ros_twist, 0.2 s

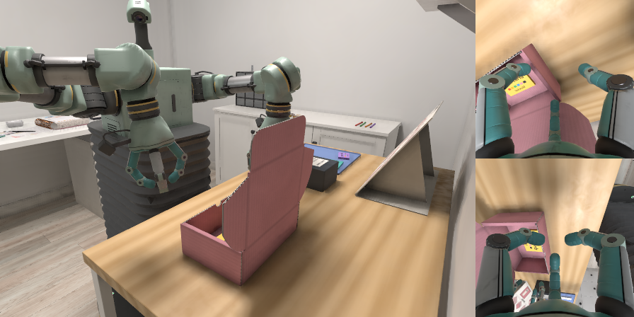R 463 -237 142, 13 9 -99, -87 48 -7, 35, tips 0 -25 133, 22 13 133, -22 13 133. L 556 37 120, 0 0 -100, -11 99 0, 85, tips 0 50 146, 44 -25 147, -44 -25 147. Base. Camera 941 -528 396, -64 70 -33, 74 68 1

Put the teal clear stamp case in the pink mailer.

right_twist: {linear: {x: 0.000, y: 0.000, z: 0.000}, angular: {x: 0.00, y: 0.00, z: 0.00}}
right_gripper: {position: 0.034}
right_thumb: {thumb_x: 0.000, thumb_y: 0.000, thumb_z: 0.000}
right_index: {index_x: 0.000, index_y: 0.000, index_z: 0.000}
right_middle: {middle_x: 0.000, middle_y: 0.000, middle_z: 0.000}
left_twist: {linear: {x: -0.023, y: 0.206, z: 0.004}, angular: {x: 0.00, y: 0.00, z: 0.00}}
left_gripper: {position: 0.086}
left_thumb: {thumb_x: 0.000, thumb_y: 0.000, thumb_z: 0.000}
left_index: {index_x: 0.000, index_y: 0.000, index_z: 0.000}
left_middle: {middle_x: 0.000, middle_y: 0.000, middle_z: 0.000}
cmd_vel: {linear: {x: 0.000, y: 0.000}, angular: {z: 0.00}}
